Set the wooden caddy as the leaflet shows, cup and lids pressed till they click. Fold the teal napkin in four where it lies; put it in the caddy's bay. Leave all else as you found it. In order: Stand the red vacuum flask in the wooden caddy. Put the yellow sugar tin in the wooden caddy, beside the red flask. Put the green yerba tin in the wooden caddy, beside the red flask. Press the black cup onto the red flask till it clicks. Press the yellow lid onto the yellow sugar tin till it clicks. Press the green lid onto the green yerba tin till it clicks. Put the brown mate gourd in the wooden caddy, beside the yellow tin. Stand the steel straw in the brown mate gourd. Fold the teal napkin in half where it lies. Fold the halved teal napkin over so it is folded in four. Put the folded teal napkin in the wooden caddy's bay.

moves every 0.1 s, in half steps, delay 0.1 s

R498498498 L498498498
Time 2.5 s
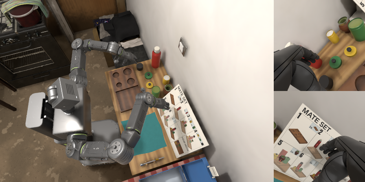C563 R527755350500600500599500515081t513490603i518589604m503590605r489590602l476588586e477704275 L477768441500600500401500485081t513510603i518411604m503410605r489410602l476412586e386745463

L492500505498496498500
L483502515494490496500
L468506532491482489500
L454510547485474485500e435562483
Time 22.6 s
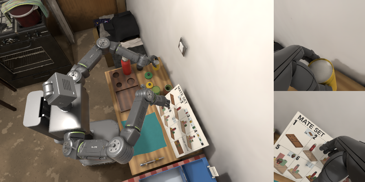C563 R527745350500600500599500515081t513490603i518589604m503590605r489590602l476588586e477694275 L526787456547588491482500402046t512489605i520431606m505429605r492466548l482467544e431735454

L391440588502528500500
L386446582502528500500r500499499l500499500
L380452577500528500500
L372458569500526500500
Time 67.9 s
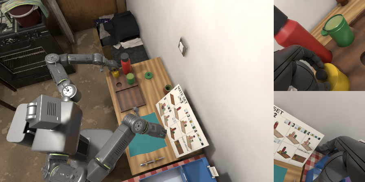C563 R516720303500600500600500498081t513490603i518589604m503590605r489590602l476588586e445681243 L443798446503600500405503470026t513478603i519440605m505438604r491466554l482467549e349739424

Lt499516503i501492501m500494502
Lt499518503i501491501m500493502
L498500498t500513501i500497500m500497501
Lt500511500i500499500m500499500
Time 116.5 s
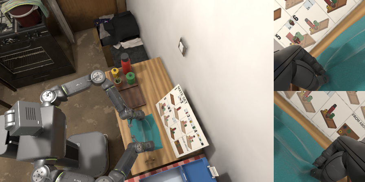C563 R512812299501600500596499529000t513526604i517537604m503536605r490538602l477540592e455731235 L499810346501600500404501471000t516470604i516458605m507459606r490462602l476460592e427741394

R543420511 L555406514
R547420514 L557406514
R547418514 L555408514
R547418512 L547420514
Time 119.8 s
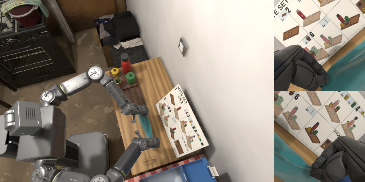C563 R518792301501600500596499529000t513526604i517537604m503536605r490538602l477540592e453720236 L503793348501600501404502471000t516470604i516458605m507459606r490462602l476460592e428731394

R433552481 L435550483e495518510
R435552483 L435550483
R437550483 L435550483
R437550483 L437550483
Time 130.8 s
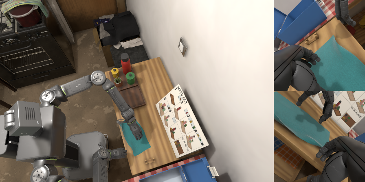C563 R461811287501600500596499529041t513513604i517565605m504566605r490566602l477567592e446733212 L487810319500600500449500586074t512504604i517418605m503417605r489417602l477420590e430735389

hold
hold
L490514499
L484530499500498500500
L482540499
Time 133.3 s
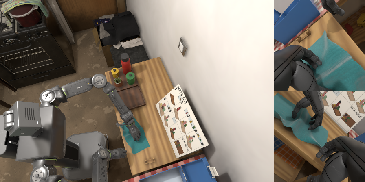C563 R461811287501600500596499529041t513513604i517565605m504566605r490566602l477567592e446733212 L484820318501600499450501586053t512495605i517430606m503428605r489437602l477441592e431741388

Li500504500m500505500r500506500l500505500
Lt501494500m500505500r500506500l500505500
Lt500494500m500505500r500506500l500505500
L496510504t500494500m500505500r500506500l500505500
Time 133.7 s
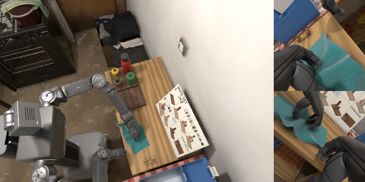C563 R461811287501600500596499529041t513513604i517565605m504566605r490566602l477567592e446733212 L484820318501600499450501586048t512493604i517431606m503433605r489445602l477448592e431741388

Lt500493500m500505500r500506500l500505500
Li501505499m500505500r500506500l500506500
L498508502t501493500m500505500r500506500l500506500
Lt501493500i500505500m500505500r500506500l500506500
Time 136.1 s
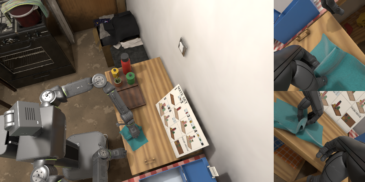C563 R461811287501600500596499529041t513513604i517565605m504566605r490566602l477567592e446733212 L484821318500600500450500586000t513470602i517457604m503459604r489461602l476459592e431741388

Lt502484494i500508496m501506498
Lt502483494i500509496m501507498r500501500
hold
Li498510496
Lt502482493m501508497
L496502502i499511496
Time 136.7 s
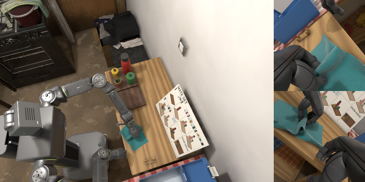C563 R461811287501600500596499529041t513513604i517565605m504566605r490566602l477567592e446733212 L484820318500600500450500586000t513470603i517457604m502460605r489461602l476460592e431741388

L493488508
L489470517t502481493i500511496m502508497
L484450525t502480492i498511495
L480436531e483456537
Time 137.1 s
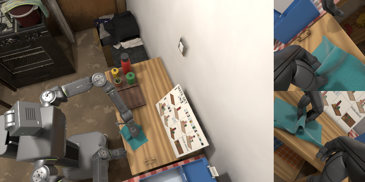C563 R461811287501600500596499529041t513513604i517565605m504566605r490566602l477567592e446733212 L484818320500600500449500586000t514470604i519458605m502461606r489462602l476460592e430740389

L477432534i498512495
L475434540
L470438550t502479491
L466438558
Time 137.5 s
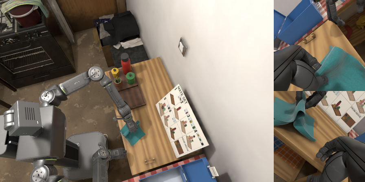C563 R461811287501600500596499529041t513513604i517565605m504566605r490566602l477567592e446733212 L480808325500600500449500586000t513471604i517458605m502461606r489462602l476460592e427732396

L461438563
L459438565
L461438565e441470558
L463442561502500502500
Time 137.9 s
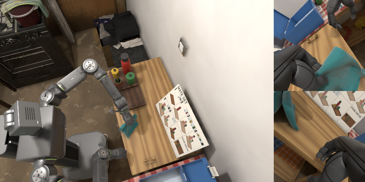C563 R461811287501600500596499529041t513513604i517565605m504566605r490566602l477567592e446733212 L474798335500600500449501586000t513471604i517458605m502461606r489462602l476460592e418727406

L468452552
L475464538
L484478523
hold
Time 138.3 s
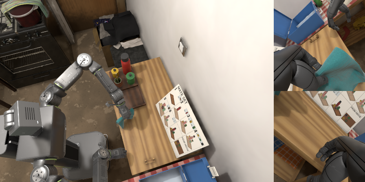C563 R461811287501600500596499529041t513513604i517565605m504566605r490566602l477567592e446733212 L469791343500600500449500586000t513471604i517458605m502461606r489462602l476460592e410723413

hold
hold
L498498500
hold
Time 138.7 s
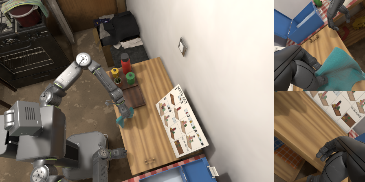C563 R461811287501600500596499529041t513513604i517565605m504566605r490566602l477567592e446733212 L469790344499600500449499586000t513471604i517458605m502461606r489462602l476460592e408723414

hold
hold
hold
hold
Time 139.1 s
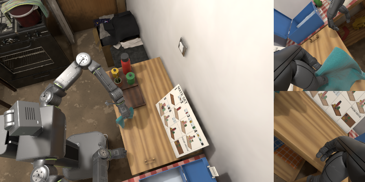C563 R461811287501600500596499529041t513513604i517565605m504566605r490566602l477567592e446733212 L469790344499600500449499586000t513471604i517458605m502461606r489462602l476460592e408723414

hold
hold
hold
hold
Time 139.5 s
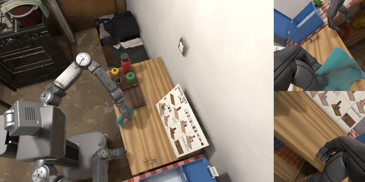C563 R461811287501600500596499529041t513513604i517565605m504566605r490566602l477567592e446733212 L469790344499600500449499586000t513471604i517458605m502461606r489462602l476460592e408723414

hold
hold
hold
hold
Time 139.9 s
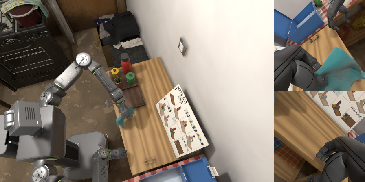C563 R461811287501600500596499529041t513513604i517565605m504566605r490566602l477567592e446733212 L469790344499600500449499586000t513471604i517458605m502461606r489462602l476460592e408723414

hold
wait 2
L509510485
L520524471
L529536458
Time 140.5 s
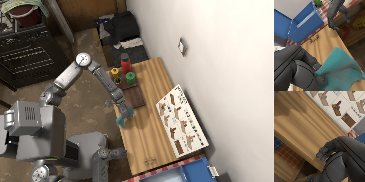C563 R461811287501600500596499529041t513513604i517565605m504566605r490566602l477567592e446733212 L469790344499600500449499586000t513471604i517458605m502461606r489462602l476460592e409723414

L536542451
L538544447
L538544445
L538544445e553522440
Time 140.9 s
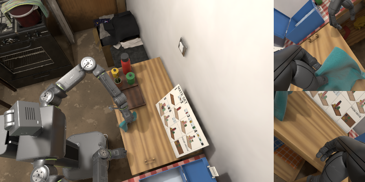C563 R461811287501600500596499529041t513513604i517565605m504566605r490566602l477567592e446733212 L475797337499600500449499586000t513471604i517458605m502461606r489462602l476460592e417726407

L538544443e549524440
L538542445
L538540445
L538536447
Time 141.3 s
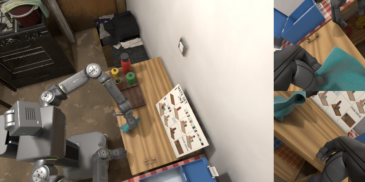C563 R461811287501600500596499529041t513513604i517565605m504566605r490566602l477567592e446733212 L482804328499600500449499586000t513471604i517458605m502461606r489462602l476460592e425730398

L538536447
L538534447
L538534447
L538534447
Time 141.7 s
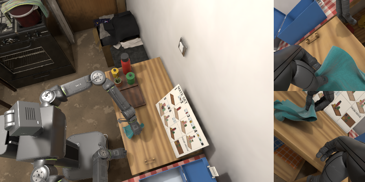C563 R461811287501600500596499529041t513513604i517565605m504566605r490566602l477567592e446733212 L488810320499600500449499586000t513471604i517458605m502461606r489462602l476460592e431736388

L538534447
L534530452
L529524458t502479492m502507496
L520516471t501488496i500502499m501498499r499492502l498493501
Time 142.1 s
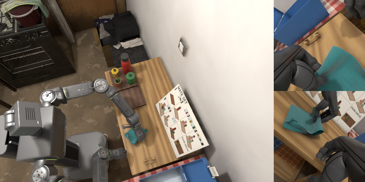C563 R461811287501600500596499529041t513513604i517565605m504566605r490566602l477567592e446733212 L495816311499600500450499586000t513471604i517458605m502461606r489462602l476460592e435743378

L511506483t500507500i500485501m500482500r499479502l497480502
L505502490t499520501i500474501m500475500r500469501l500472500
L503498492t499524501i500475499m501478499r501480499
L503498492t499516500i500484499m502484499r502490498l502488498
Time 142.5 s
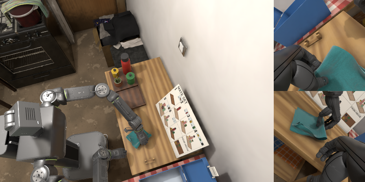C563 R461811287501600500596499529041t513513604i517565605m504566605r490566602l477567592e446733212 L498818307499600500449499586019t513477604i518445606m502446606r488442604l474441594e436746373

L504496494i500494499r501495498l502494499e503498486
L504496494r500496499
L504496494
L502498494
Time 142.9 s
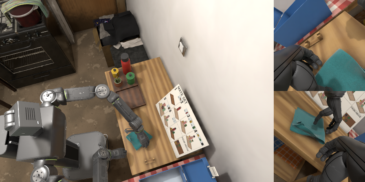C563 R461811287501600500596499529041t513513604i517565605m504566605r490566602l477567592e446733212 L499818306499600500449499586050t512492604i518430605m504430605r490430602l477428592e436746371

L502498494t500499500
L502498494
L502498494
L502498494
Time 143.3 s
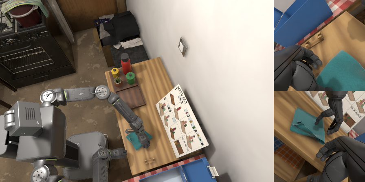C563 R461811287501600500596499529041t513513604i517565605m504566605r490566602l477567592e446733212 L500817305499600500449499586050t512492604i518430605m504430605r489429602l477427592e437746369

L503496492
L503496492
L503496492
L504498494
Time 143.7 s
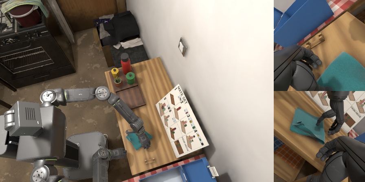C563 R461811287501600500596499529041t513513604i517565605m504566605r490566602l477567592e446733212 L501817304499600500449499586049t512492604i518430605m504430605r489429602l477427592e437747368

L504498494
L502498494
L502496494
L502496494
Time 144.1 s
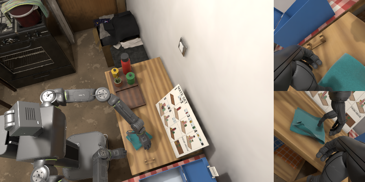C563 R461811287501600500596499529041t513513604i517565605m504566605r490566602l477567592e446733212 L502817302499600500449499586049t512492604i518430605m504430605r489429602l477427592e437748366

L502496494
L500498496
hold
hold
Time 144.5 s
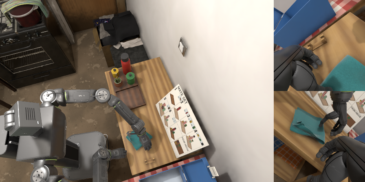C563 R461811286501600500596499529041t513513604i517565605m504566605r490566602l477567592e446733212 L503817301499600500449499586049t512492604i518430605m504430605r489429602l477427592e437748364

hold
L498498506500492500500
L497498512500486498500
L497500518498478498500
L496500522498472498500
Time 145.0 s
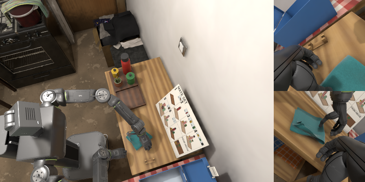C563 R461811286501600500596499529041t513513604i517565605m504566605r490566602l477567592e446733212 L503817302499600501447499585049t512492604i518430605m504430605r489429602l477427592e437747365

L494506520498474500500
L495512516500480500500
L495520510
L498524506t500497500i500503500m500503500r500503500l500501500
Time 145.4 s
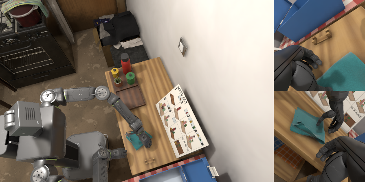C563 R461811287501600500596499529041t513513604i517565605m504566605r490566602l477567592e446733212 L503818305500600500436500576049t512492604i518430605m504430605r489429602l477427592e437744368

L498520502t500494500i500505500m500505500r500505500l500504500
L498514500i500505500r500505500
Li500505500m500505500r500505500l500503500
L498510500i500505500m500505500r500505500l500503500
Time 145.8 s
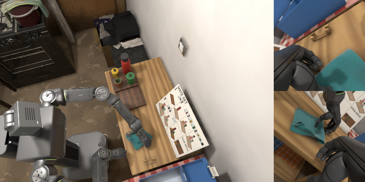C563 R461811287501600500596499529041t513513604i517565605m504566605r490566602l477567592e446733212 L503820305500600500434500575044t512490604i518434605m504434605r489433602l477431592e437745367

Lt501495500i500505500m500505500r500505500l500503500
Li500505500m500505500r500505500l500503500
L498508500t501494500i500505500m500505500r500505500l500503500
Lt501499500i500505500m499505500r500504500l500503500
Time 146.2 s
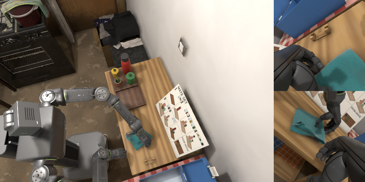C563 R461811287501600500596499529041t513513604i517565605m504566605r490566602l477567592e446733212 L503821305499600501434499575038t512490604i518440605m504440605r489439602l477435592e437745367

Li500505500m499505500r500504500l500503500
Li500505500m500505500r500504500l500503500
L496506502i500505500m500505500r500504500l500503500
Li500506500m500505500r500504500l500504500
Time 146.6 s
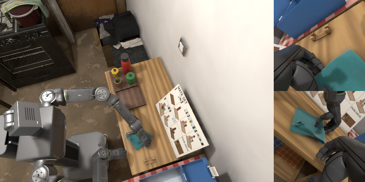C563 R461811286501600500596499529041t513513604i517565605m504566605r490566602l477567592e446733212 L503821305500600500434499575034t512492604i518444606m503446605r489445602l477438592e437745367

Li500507500m500505500r500504500l500505500
L496506502i500508500m500505500r500504500l500505500
L496506502500500500500i500510499m500506500r500505500l500506500e498500498
Li500511498m500506499r500505500l500506500e500498494
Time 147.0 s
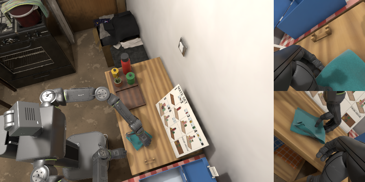C563 R461811286501600500596499529041t513513604i517565605m504566605r490566602l477567592e446733212 L503820305500600500434500575029t513491604i518447607m503452606r489450602l477444592e437745367

Li500512498m500506500r500505500l500506500
Lm500506499r500505500l500507499
L496504502i500505499m500505500r500505500l501507499
Lt500491500i499501499m500502499r500506500l501508500
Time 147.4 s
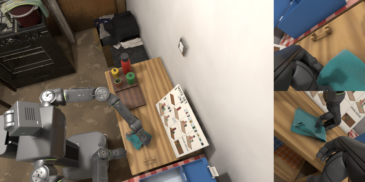C563 R461811286501600500596499529041t513513604i517565605m504566605r490566602l477567592e446733212 L503820305500600500434500575018t513490604i518459605m503459606r489456602l476452592e437744366

L496502502t501482498i499506498m501504498
Lt502473495i499510496m501507497
Lt502473494i499510495m501508497
Lt502479494i500509495
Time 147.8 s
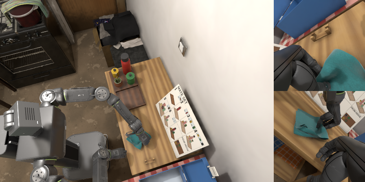C563 R461811287501600500596499529041t513513604i517565605m504566605r490566602l477567592e446733212 L503821305500600500434500575004t513479603i516464603m503461605r489462602l477459592e437744367

Lt502479494
hold
Lm502506496
hold
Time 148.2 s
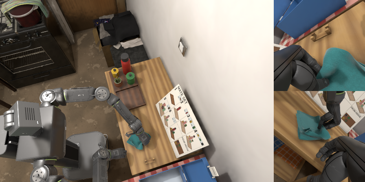C563 R461811287501600500596499529041t513513604i517565605m504566605r490566602l477567592e446733212 L503820305500600500434500575001t514475603i517462604m502462605r489462602l477460592e437744367

hold
L494478504
L491454507
L487426511
L485412515
L483404515
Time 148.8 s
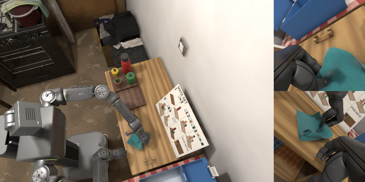C563 R461811286501600500596499529041t513513604i517565605m504566605r490566602l477567592e446733212 L502815306500600500434500575001t514475603i517462604m502462606r489462602l477460592e437739369

L485402517e489434533
L485402517e488434529
L483402519
L478408526500494500500
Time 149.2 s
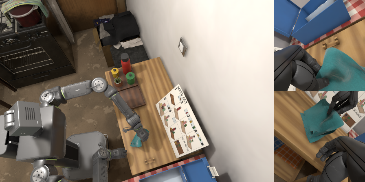C563 R461811287501600500596499529041t513513604i517565605m504566605r490566602l477567592e446733212 L500800308500600500434500575001t514475603i517462604m502462606r489462602l477460592e436728375

L471416540500488500500
L459436563500476500500
L448458582500466502500
L440476598500458502500e446454582
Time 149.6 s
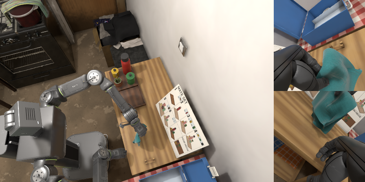C563 R461811286501600500596499529041t513513604i517565605m504566605r490566602l477567592e446733212 L496786314501600500429501571001t514475603i517462604m502462606r489462602l477460592e431716382

L436490605500454502500e443480592
L436496607500452500500
L436500607500452500500
L436500607500450500500e431518591
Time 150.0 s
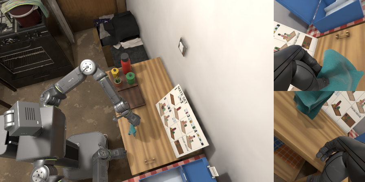C563 R461811287501600500596499529041t513513604i517565605m504566605r490566602l477567592e446733212 L486783330500600500415500552001t514475603i517462604m502462606r489462602l477460592e422710396

L436500607500450500500e427526589
L438500610500450500500
L438500610500450502500
L438502608500450502500
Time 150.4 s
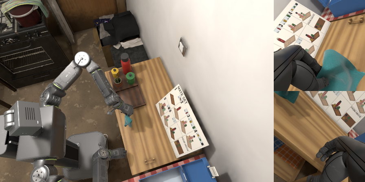C563 R461811287501600500596499529041t513513604i517565605m504566605r490566602l477567592e446733212 L476783347501600499404501527000t514475603i517462604m502462606r489462602l477460592e410713410

L436502607502450502500e413538568
L436502607502450502500e411540559
L436502609502450502500e408540553
L438502608502452502500e408536545
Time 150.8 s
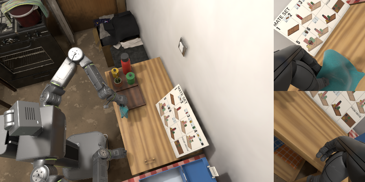C563 R461811287501600500596499529041t513513604i517565605m504566605r490566602l477567592e446733212 L466783364501600499400501500000t514475603i517462604m502462606r489462602l477460592e395718421

L440502600502456502500e411532537
L452502583502462502500
L463502561502472502500
L477500536502482500500
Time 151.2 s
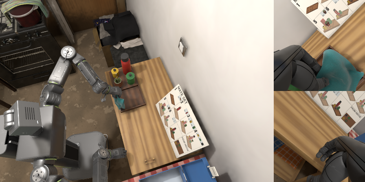C563 R461811287501600500596499529041t513513604i517565605m504566605r490566602l477567592e446733212 L456783380501600499403500475000t514475603i517462604m502462606r489462602l477460592e381723427

hold
hold
hold
L498500500
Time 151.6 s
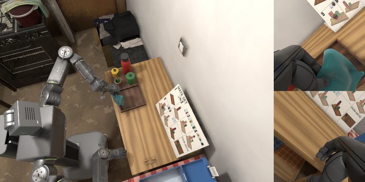C563 R461811287501600500596499529041t513513604i517565605m504566605r490566602l477567592e446733212 L454784385501600500405500468000t514475603i517462604m502462606r489462602l477460592e376725428

hold
hold
hold
hold
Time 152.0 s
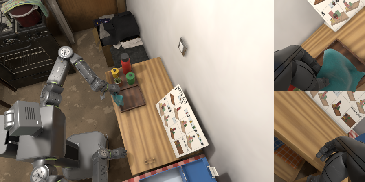C563 R461811287501600500596499529041t513513604i517565605m504566605r490566602l477567592e446733212 L454784385500600500405500468000t514475603i517462604m502462606r489462602l477460592e376725428

hold
hold
hold
hold
